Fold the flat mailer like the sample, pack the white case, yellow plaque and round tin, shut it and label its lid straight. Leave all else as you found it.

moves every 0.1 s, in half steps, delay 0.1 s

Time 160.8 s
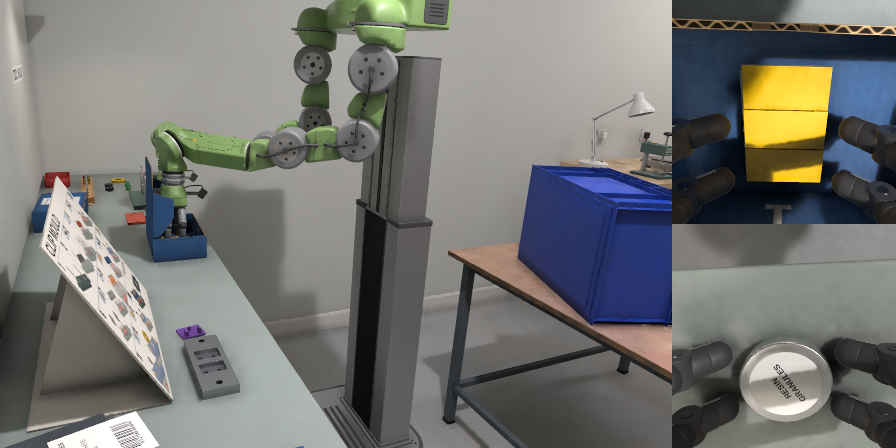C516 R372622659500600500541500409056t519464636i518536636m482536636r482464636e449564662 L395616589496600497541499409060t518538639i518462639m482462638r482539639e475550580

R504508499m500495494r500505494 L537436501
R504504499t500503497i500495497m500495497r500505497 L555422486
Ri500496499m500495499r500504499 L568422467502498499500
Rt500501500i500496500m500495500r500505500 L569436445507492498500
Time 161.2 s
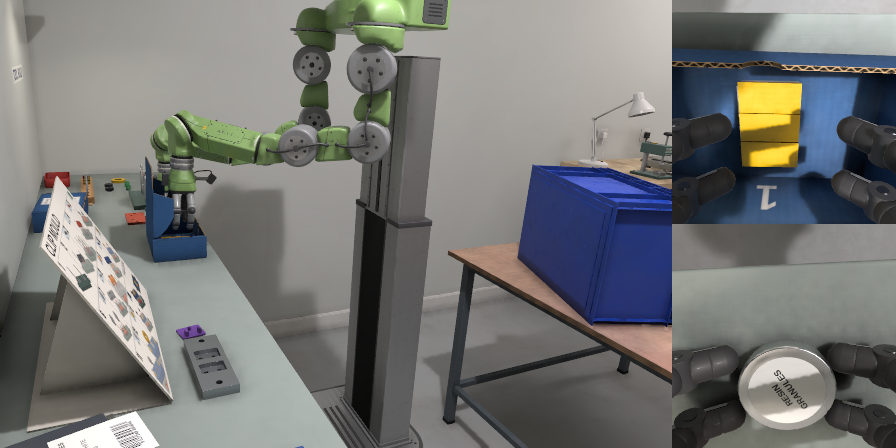C516 R372623659500600500541500409045t519468631i518530631m482530631r482470631e449564662 L405602587495600498541500409060t518538639i518462639m482462638r482538639e485547578

Rt500502500i500495500m500495500r500505500 L565452425512486495500e547488468
Rt500503500i500495500m500495500r500501500e498506500 L559472407517480490500e534500463
Rt500503500i500500499m500501500 L551488397521474489500
Rt500506499r500500499 L546498394526470488500
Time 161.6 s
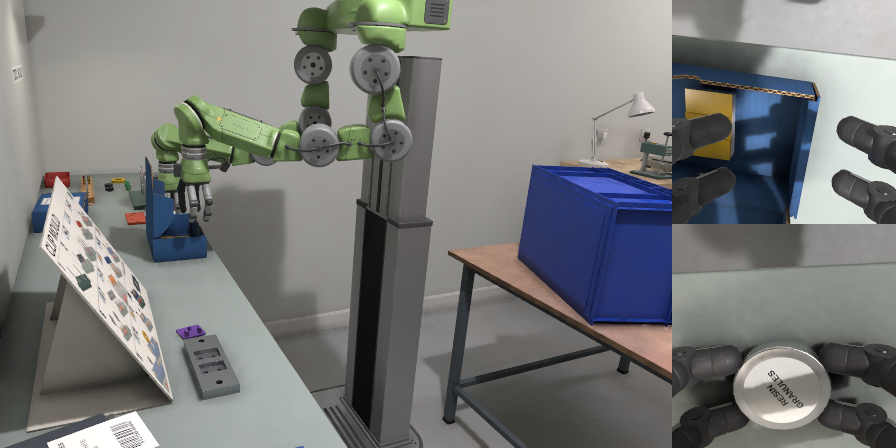C516 R372623659500600500541500409040t519470631i518527631m482526631r482471631e449564662 L416595572498600507551507414060t518538639i518462639m482462638r482538639e492546573

Rt500503499i500495498m500495498r500506498 L542500395530464487500
R502492500t500504498i500489496m500489496r500510496 L530508410537456484500
R502484499t500506498i500485495m500485495r500512496 L516514434543446482500
R502476499t500504498i500491497m500491497r500508497 L499518463548442481500
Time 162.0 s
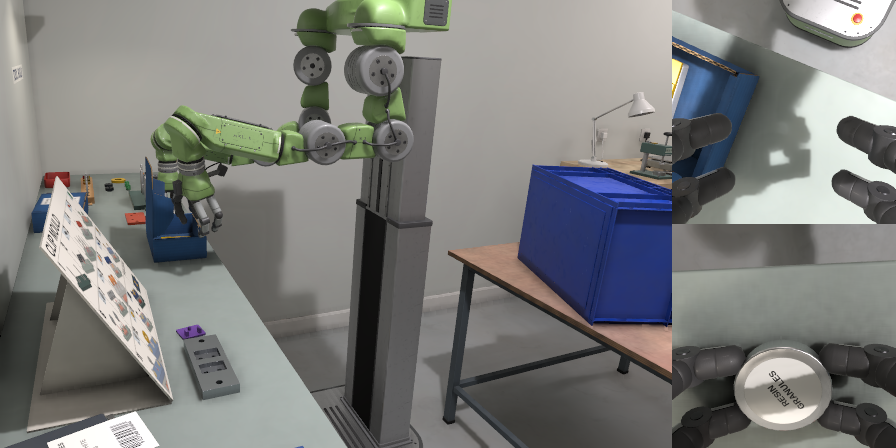C516 R372622659500600500541500409038t519472631i518526630m482525630r482473630e449564662 L423596552502593536578521442060t518538639i518462639m482462638r482538639e493541560

R502466500 L487522485548440481500
R502440500t500505498 L480524497548440481500
R504416501r500509497 L481526504550440481500
R504398499i500491497 L480526506550440481500
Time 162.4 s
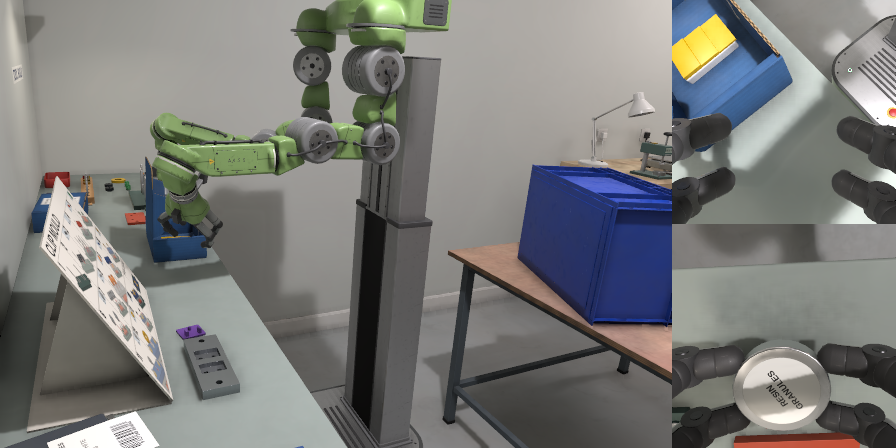C516 R372613659500600500541500409038t519472631i518526630m482525630r482473630e449562662 L419600551494577563596522483060t518538639i518462639m482462638r482538639e489540553

R508394492t500506497m500490496r500511496 L483526504549440483500
R521412462t500507497i500489496m500489496r500512496 L483526504547440483500
R537442431498500500500 L485524505545444482500
R549476409 L491516504529464489500
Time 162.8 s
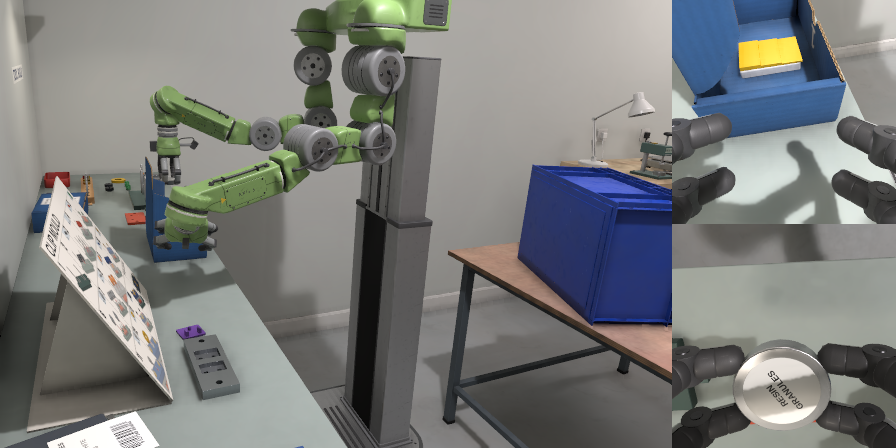C516 R376593651499600500541500409038t519472631i518526630m482525630r482473630e450551660 L414605552468550580593502536060t518538639i518462639m482462638r482538639e490545547

R555500400500500502500
R555510398
R553510400
R553510400496500499500
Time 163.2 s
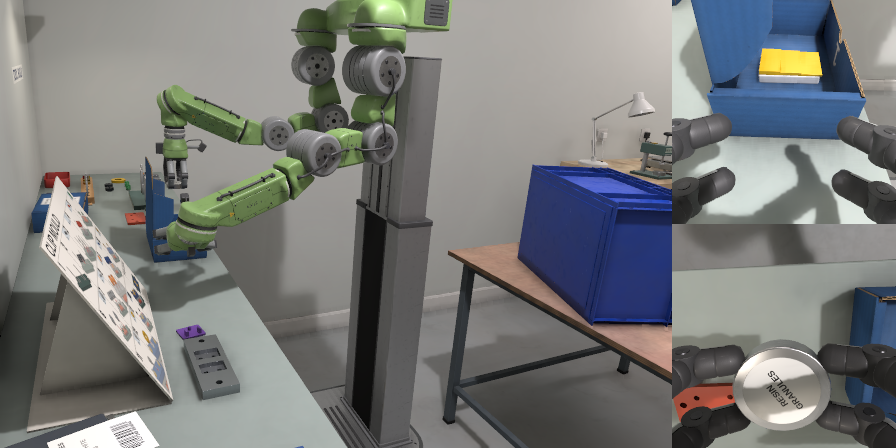C516 R387593630498600501541501409038t519472630i518526630m482525630r482473630e459551655 L413606552464547580591499541060t518538639i518462639m482462638r482538639e491546547

R553512400
R553512398498500501500
R549514399
R533526399
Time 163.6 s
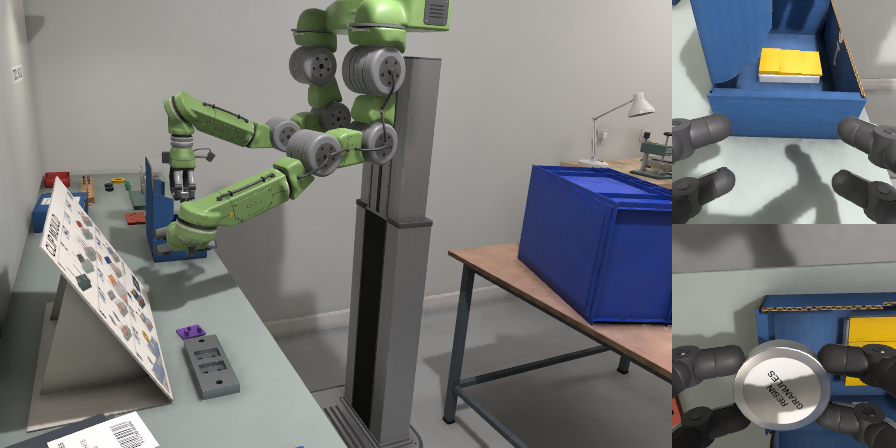C516 R398596609497600500540501409038t519472630i518526630m482525630r482473630e462552651 L413606552464547580591500541060t518538639i518462639m482462638r482538639e491546547

R513542404
R494564424
R484578449
R486572474
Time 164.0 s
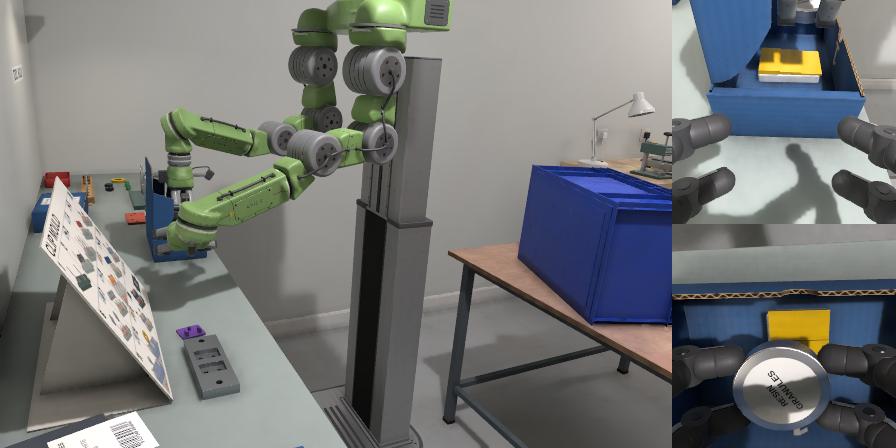C516 R398609592498600500540501409038t519472630i518526630m482525630r482473630e458555642 L413606552464547580591500541060t518538639i518462639m482462638r482538639e491546547

R492554492
R498528501
R501508504
hold
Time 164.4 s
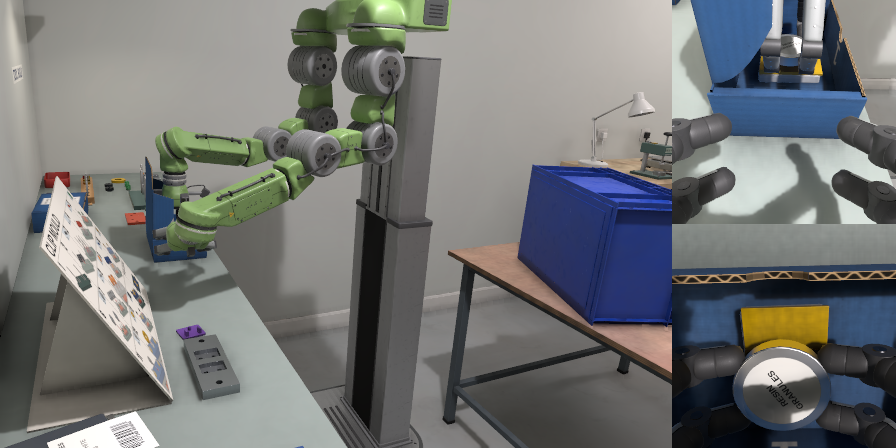C516 R397616590498600499541500409038t519472630i518526630m482525630r482473630e457557642 L413606552464547580591500541060t518538639i518462639m482462638r482538639e491546547

hold
hold
hold
R499498504 L501498504
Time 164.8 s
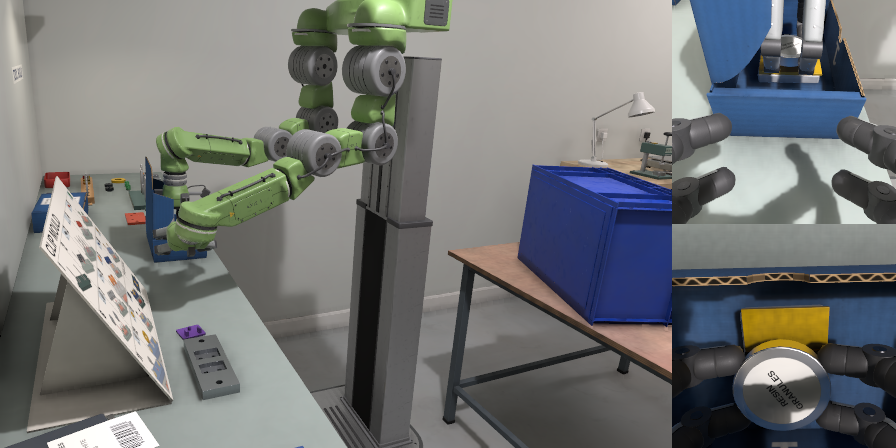C516 R397616590497600499541500409038t519472630i518526630m482525630r482473630e457558642 L413606552464547580591500541060t518538639i518462639m482462638r482538639e491546547

hold
R501498504
hold
L501500502
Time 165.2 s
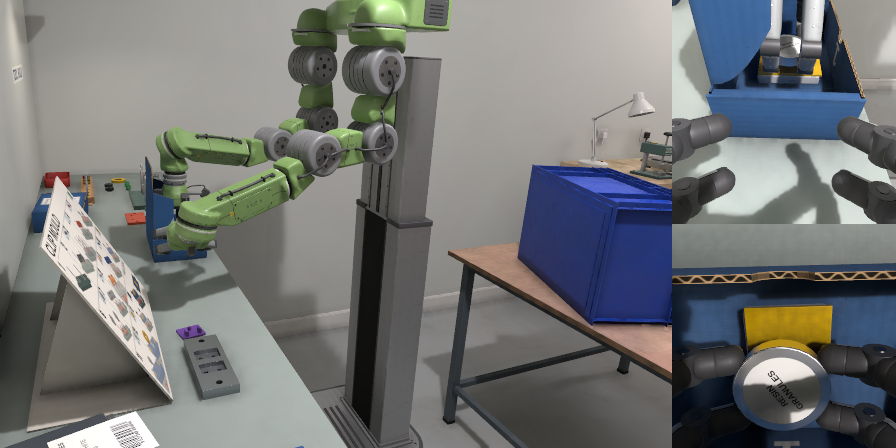C516 R397616591497600499541500409038t519472630i518526630m482525630r482473630e457558642 L413606552464547580591500541060t518538639i518462639m482462638r482538639e491546547

hold
R501500502t500504499i500494499m500494499r500506498
R501504502t500500499i500499500m500499500r500501500e498498500 Le501510502
Rt500499500i500501500m500501500r500499500e497500497
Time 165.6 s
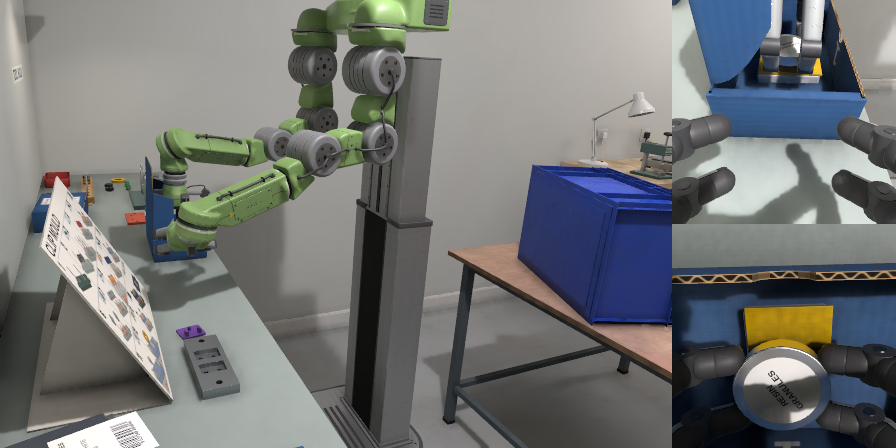C516 R397617591497600499541500409038t519472631i518526631m482526631r482472631e457557642 L413606552464547580591500541060t518538639i518462639m482462638r482538639e491547548

Rt500498500i500502500m500502500r500498500
R501496502t500498500r500498500
R501494502t500497500i500503499m500503499r500498499
R501490502t500494505i500509506m500509506r500492507
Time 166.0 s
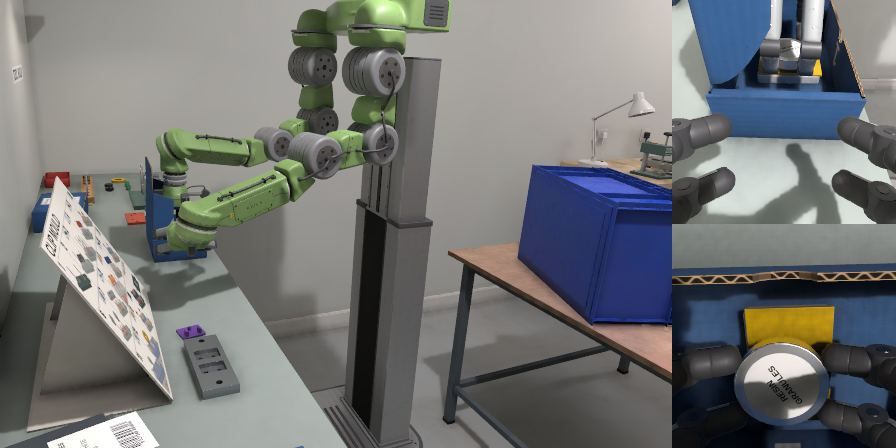C516 R397617591497600499541500409043t519469630i518528631m482528631r482470631e457558642 L413606552464547580591500541060t518538639i518462639m482462638r482538639e491548548

R502484500t500494507r500493507
R506466508r500495505
R513438522497500503500i500502502
R516420543m500501501
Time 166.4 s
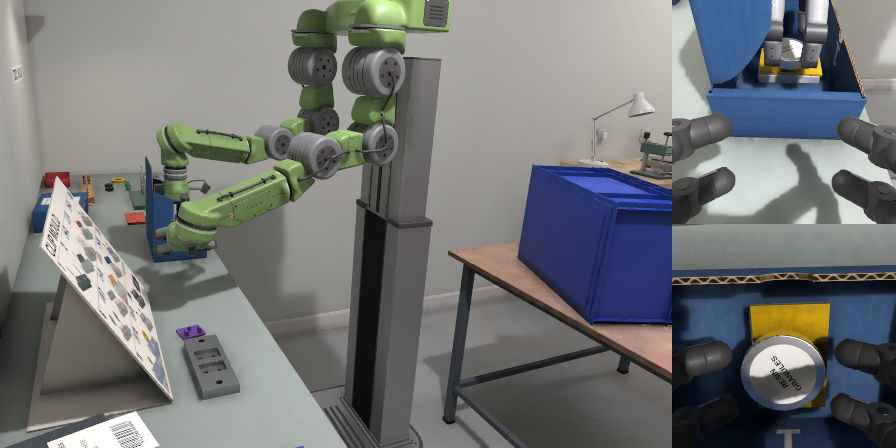C516 R398609592496600498541500409058t519463637i518537637m482536637r482463637e459555644 L413606552464547580591500541060t518538639i518462639m482462638r482538639e491548548

R519418566500498502500
R517416566501484506500
R511410542501460513500 L501498502
R505410514502440519500
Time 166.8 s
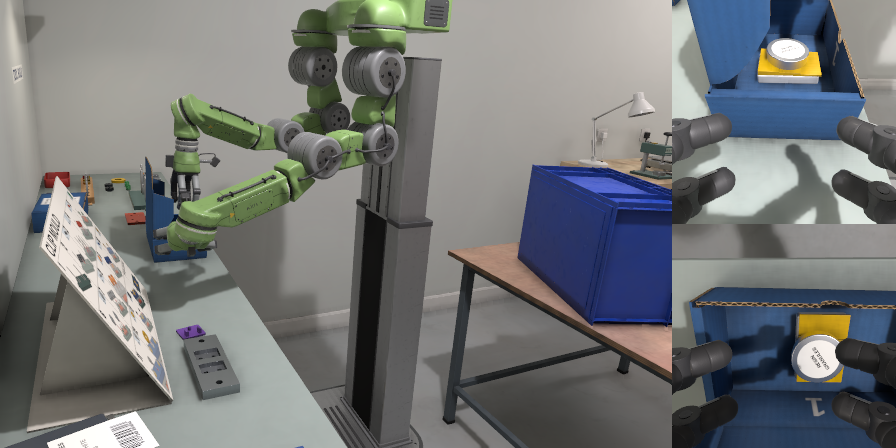C516 R400591604491599496552502415058t519463638i518537637m482537637r482463637e465551651 L413606553464547580591500541060t518538639i518462639m482462638r482538639e491548548

R502414492503428521500
R501436488502442517500
R502466492502470509500
hold
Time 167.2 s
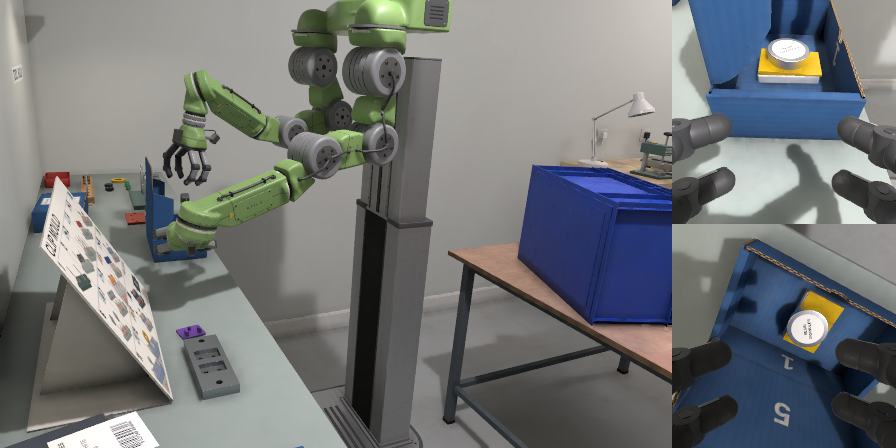C516 R400578602481598492580510441058t519463638i518537637m482537637r482463637e466550651 L413606552464547580591500541060t518538639i518462639m482462638r482538639e491548548

R501500502500500500500
hold
hold
hold
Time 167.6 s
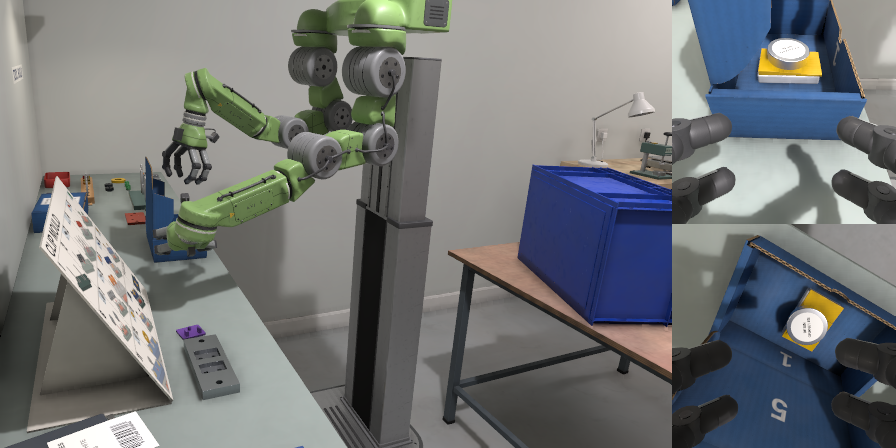C516 R400578602481598492580510441058t519463638i518537637m482537637r482463637e466550651 L413606552464547580591500541060t518538639i518462639m482462638r482538639e491548548

hold
hold
R503498503
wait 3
Lt500504500i500497501m500497501r500503501
R502500500 Lt500520503i500481504m500481504r500518504
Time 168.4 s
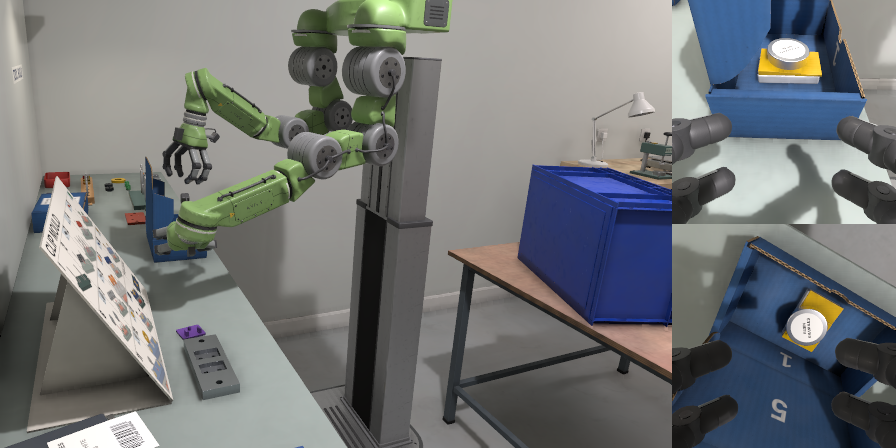C516 R400578602481598492580510441058t519463638i518537637m482537637r482463637e467550651 L413606553464547580591500541061t518538639i518462639m482462639r482539639e491548548

Lt500543499i500458501m500457501r500542501
Lt500554489i500445491m500445491r500555491
Lt500541485i500455485m500455485r500545485
Lr500525487
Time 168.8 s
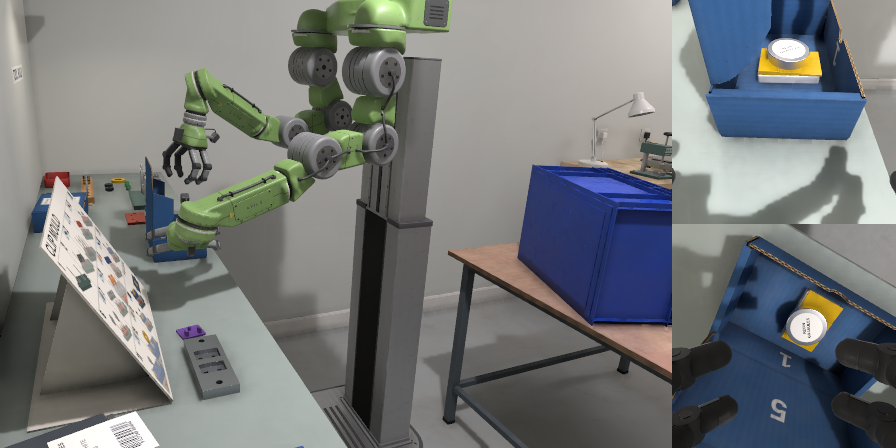C516 R400578602481598492580510441058t519463638i518537637m482537637r482463637e467550651 L413606552464547580591500541126t518594632i518407635m482407635r482593635e491548548

Lt500507495
hold
Lm500497498
R497484495503486505500t500505495i500494493m500494493r500506493 L498502508t500493506i500507504m500507504r500493504
R485460484508458510500t500512493i500489493m500489493r500511493 L493510521t500488510i500513508m500513508r500487508
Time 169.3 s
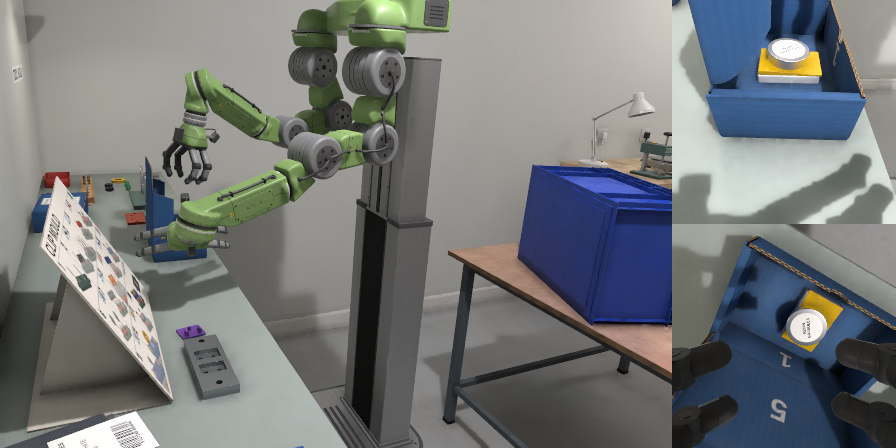C516 R400578602481598492580511442057t519463637i518537637m482537637r482463637e466549651 L413606553464547580591500541126t518601627i518400630m482399629r482601630e491548548

R477440474511438515500t500511494i500488495m500489495r500512495 L491516531t500489509i500513509r500487509
R476434472513432515500m500492498 L488518534i500505503m500505503r500495503
R476434472515432516500 L486516534t500495504i500504503m500504503r500496503
R472436471515430516500t500502500i500498500r500502500 L487518536t500497502i500505503m500505503r500494503
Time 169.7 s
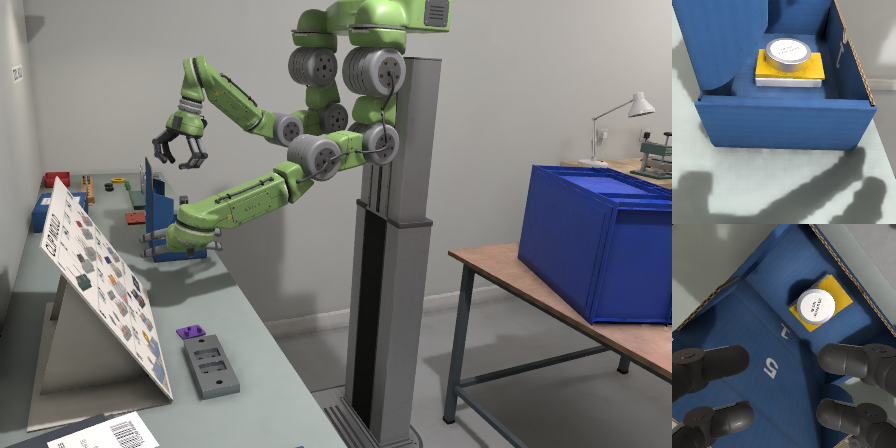C516 R395566596475596490596523483033t519475630i518525631m482525631r482476631e460545644 L410610558464547580591500541126t518589637i518412638m482411637r482589638e490550550

R461454466514432512500t500496501i500497499m500497499r500503499 L490518535i500502501m500502501r500498501
R444484458515436506500t500501500i500499500m500499500r500501500 L491514531m500501500
R447510454514452501500e448486459 L490512524m500499500
R470526454508474500500e475492469 L490512522
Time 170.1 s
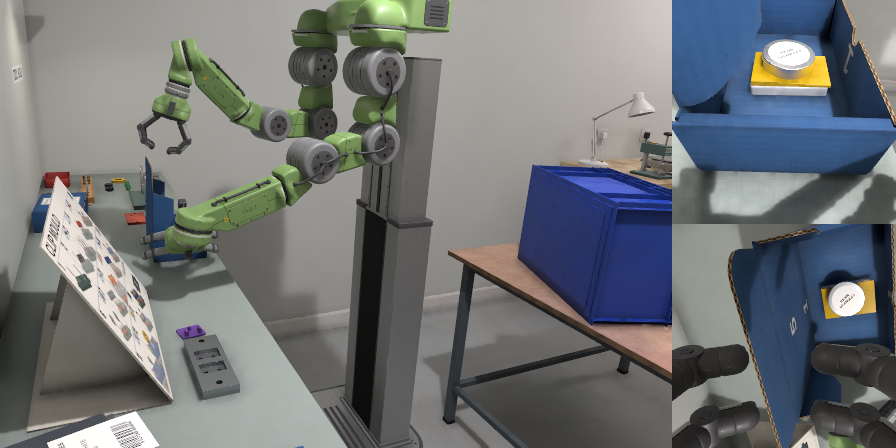C516 R386559588474596489591528531032t519475631i518522630m482523630r482478630e450541636 L408613565464548580591500541126t518586639i518414639m482414639r482586639e489552553

R494526464502490500500e492502482 L494508517
R504514482500496502500
Lm500501500
hold
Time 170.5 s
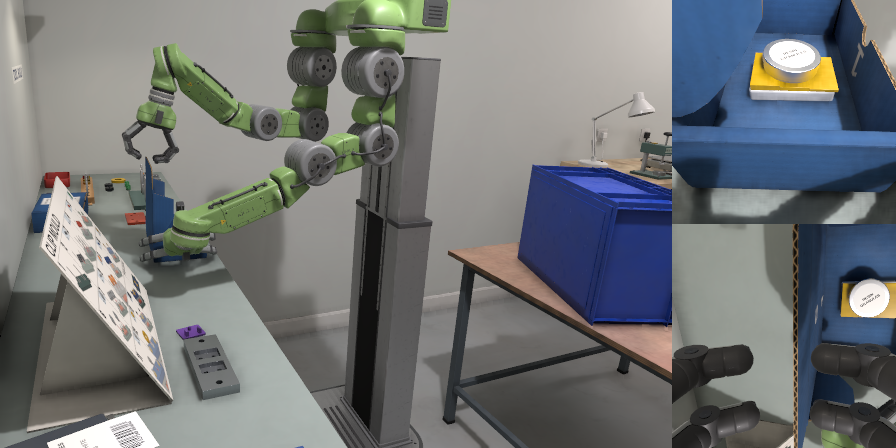C516 R383563581475596489588527540030t519476630i518523631m482523630r482477630e449541633 L406615568464547580591500541126t518586639i518414639m482413639r482586639e489553554

hold
Le511530507
hold
R500500502
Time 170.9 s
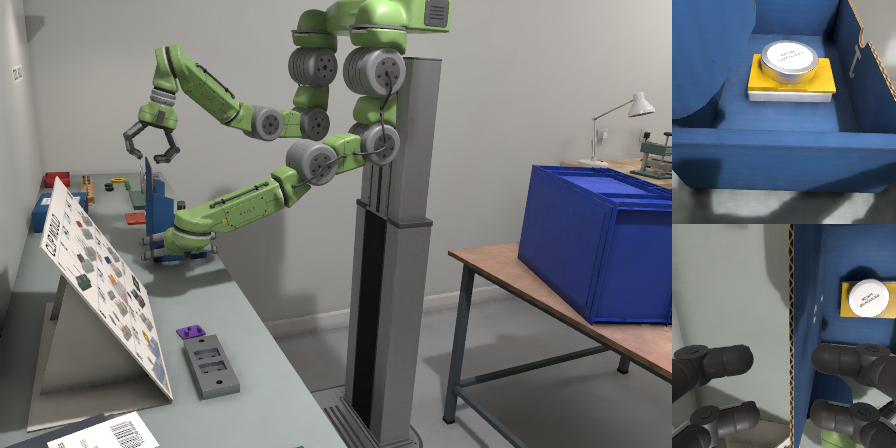C516 R383563581475596489588527540030t519476630i518523631m482523630r482477630e449541633 L406615568464547580591500541126t518586639i518414639m482414639r482586639e489554554

Le509522506
Le509522506
hold
hold
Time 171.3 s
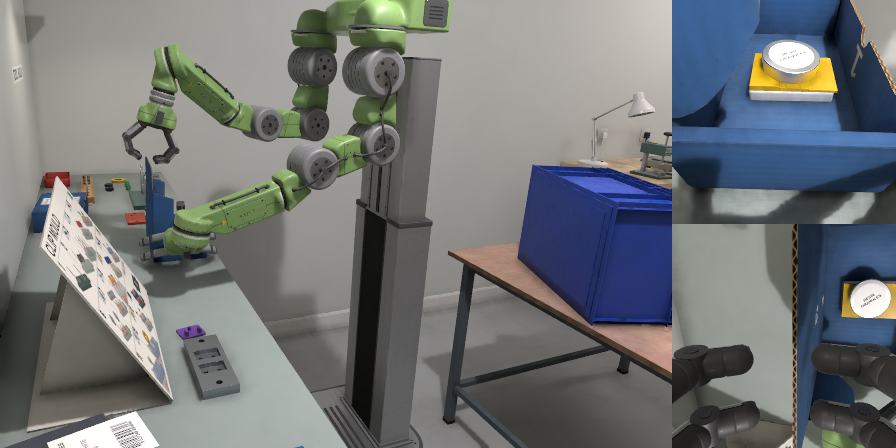C516 R383563581475596489588527539030t519476630i518523631m482523630r482477630e449542633 L406615568464548580591500541126t518586639i518414639m482414639r482586639e490556554

R504512501500500502500t500502500i500497500m500497500r500503500 Lt500497502i500502501m500501501r500499501
R504524501499500504500t500505500i500495500m500495500r500505500 Lt500492506i500507505m500506505r500493505
R504530501497500505500i500495500 Lt500488507i500510507m500510507r500489507
R501528502496500509500t500504500i500495500m500495500r500505500 Lt500489505i500510506m500512506r500488506
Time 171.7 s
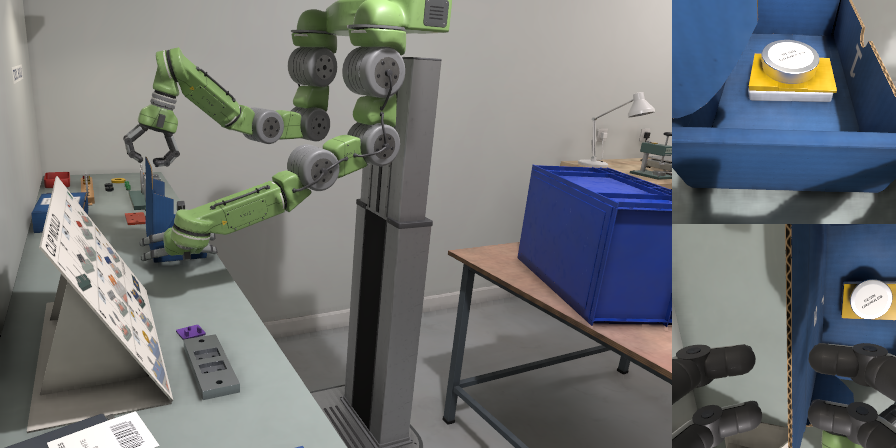C516 R383567581473596488587529539024t519480631i518520631m482520630r482481630e450546634 L406615568464547580591500541126t518582643i518417641m482417641r482583641e490556554

R503524503496500509500t500503500i500495500m500495500r500505500 L504498501500498500500t500501499i500501500m500503501r500499500
R501516502496500509500i500495500m500495500r500505500 Lt500499500i500508503m500507502r500495502
R501508502496500509500t500503500i500495500m500495500r500505500 L501500502i500507502
R502502500496500509500t500504500i500495500m500495500r500505500 Lt500493503i500510504m500509504r500491504
